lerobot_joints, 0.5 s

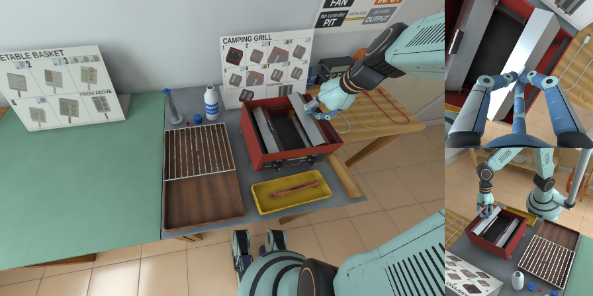R joints 19 0 108 20 48 51, 448 -99 177, 31 10 -94, 17 -98 -5, 1, tips 0 -10 146, 7 5 144, -6 5 144. Torso joints 191. Base. Head 0 57. Camera 47 210 576, 54 0 -84, 0 -100 0
{"j1.pos": 19.1, "j2.pos": 0.2, "j3.pos": 108.2, "j4.pos": 20.0, "j5.pos": 47.6, "j6.pos": 50.7, "grip.pos": 1, "thumb_x.pos": 0.0, "thumb_y.pos": -10.1, "thumb_z.pos": 145.5, "index_x.pos": 6.7, "index_y.pos": 4.6, "index_z.pos": 143.9, "middle_x.pos": -5.8, "middle_y.pos": 4.7, "middle_z.pos": 143.8, "t1.pos": 190.5, "forward.pos": 0.0, "left.pos": 0.0, "turn_left.pos": 0.0, "pan.pos": -0.1, "tilt.pos": 57.4}

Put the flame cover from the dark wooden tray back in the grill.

{"j1.pos": 13.4, "j2.pos": 1.0, "j3.pos": 110.9, "j4.pos": 6.7, "j5.pos": 41.4, "j6.pos": 62.5, "grip.pos": 0, "thumb_x.pos": 0.0, "thumb_y.pos": -2.2, "thumb_z.pos": 141.6, "index_x.pos": 0.6, "index_y.pos": 0.3, "index_z.pos": 139.9, "middle_x.pos": 0.1, "middle_y.pos": -0.1, "middle_z.pos": 139.9, "t1.pos": 190.5, "forward.pos": 0.0, "left.pos": 0.0, "turn_left.pos": 0.0, "pan.pos": -0.1, "tilt.pos": 57.4}
